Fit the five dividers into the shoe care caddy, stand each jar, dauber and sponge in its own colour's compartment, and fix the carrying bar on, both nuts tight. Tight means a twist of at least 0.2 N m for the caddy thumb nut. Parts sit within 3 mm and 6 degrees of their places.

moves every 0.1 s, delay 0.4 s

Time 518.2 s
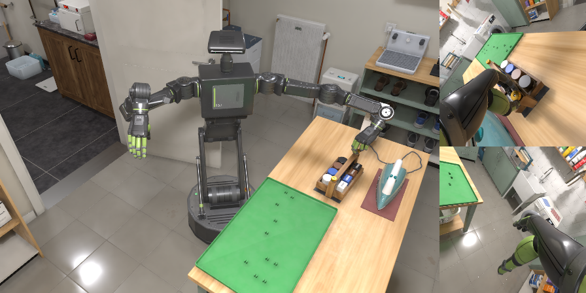C540 R425722521500600500496500400096t515488623i521606624m504606625r487607622l472604602e395725592 L672778584498600498586503551016t514469624i523436626m506439625r489457556l478458551e638729641

L499500504501497499500t500502500i499498500m500498500
L499499504501489499500t500503500i500496500m500496500
L500499503501478500500t500505500i500494500m500493500r500501502l500501501
L500498503501465500500t501505500m500493500r500500504
L500498502501455501500t501503500i500498500m500494500r500501503l501502505
L499497501500451501500m500498500r500502506l501501504
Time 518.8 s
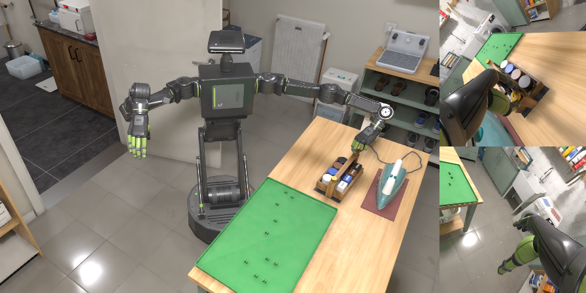C540 R425722521500600500496500400096t515488623i521606624m504606625r487607622l472604602e395725592 L672778584498600498585502552020t514471624i523435626m506438625r489457556l478458551e639729642

L498497501499452500500m500501500
L497497500499457500500r500501505l500500502
L497498500499461501500r500500502e496494525
L498498500499462501500r500500502l500500502
L499498500499463500500
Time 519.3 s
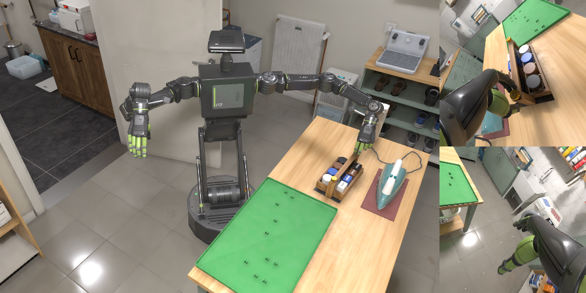C540 R425722521500600500496500400096t515488623i521606624m504606625r487607622l472604602e395725591 L672779585499600500534500594032t515476624i523430626m506429625r490459561l478461555e641726668

L498498501500464500500l501500502
L498498501500462501500
L499499500500460501500
L499499500500458501500
L499499500501454501500
